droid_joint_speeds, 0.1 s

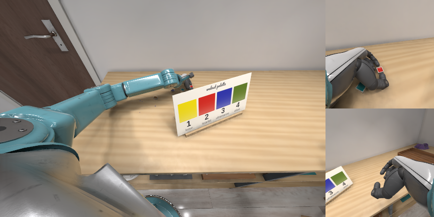R joints 102 79 -62 93 -69 60 -142, 583 -364 1046, 11 73 -68, 99 -15 0, 18, tips 16 24 107, 17 70 108, 6 44 74. L joints 69 39 -57 90 28 -51 99, 725 188 798, 39 -57 -73, -84 -54 -3, 16, tips 18 -25 106, 17 -69 108, 6 -43 74. Torso joints 151. Base. Head 34 49. Camera 205 44 1199, 54 37 -75, 56 -83 0

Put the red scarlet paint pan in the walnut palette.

[0.00, 0.00, 0.00, 0.00, 0.00, 0.00, 0.00, 0.81, 0.000, 0.000, 0.000, 0.000, 0.000, 0.000, 0.000, 0.000, 0.000, 0.00, 0.00, 0.00, 0.00, 0.00, 0.00, 0.00, 0.82, 0.000, 0.000, 0.000, 0.000, 0.000, 0.000, 0.000, 0.000, 0.000, 0.000, 0.000, 0.000, 0.00, 0.00, 0.00]
